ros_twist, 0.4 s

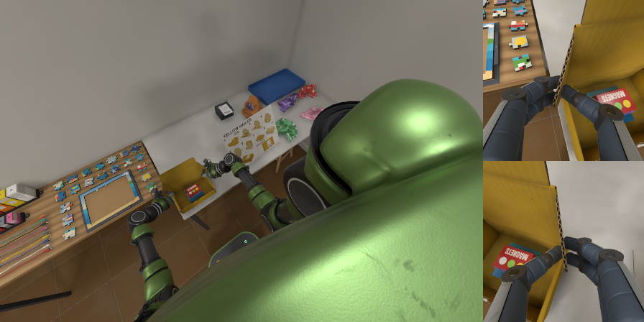R 573 -129 156, 71 25 -66, 37 -93 5, 0, tips 0 -7 144, 12 7 146, -12 8 146. L 575 115 156, 72 -22 -66, -32 -95 -4, 0, tips 0 4 143, 12 -9 146, -12 -13 145. Base. Camera 86 -40 1017, 41 -30 -86, -59 -80 0

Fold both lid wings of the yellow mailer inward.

right_twist: {linear: {x: -0.004, y: 0.038, z: -0.002}, angular: {x: 0.10, y: -0.04, z: -0.68}}
right_gripper: {position: 0.000}
right_thumb: {thumb_x: 0.000, thumb_y: 0.000, thumb_z: 0.000}
right_index: {index_x: 0.000, index_y: -0.003, index_z: 0.000}
right_middle: {middle_x: 0.000, middle_y: 0.000, middle_z: 0.000}
left_twist: {linear: {x: -0.003, y: -0.037, z: -0.004}, angular: {x: -0.08, y: -0.04, z: 0.61}}
left_gripper: {position: 0.000}
left_thumb: {thumb_x: 0.000, thumb_y: 0.002, thumb_z: 0.002}
left_index: {index_x: 0.000, index_y: 0.003, index_z: -0.002}
left_middle: {middle_x: 0.000, middle_y: 0.000, middle_z: 0.000}
cmd_vel: {linear: {x: 0.000, y: 0.000}, angular: {z: 0.000}}
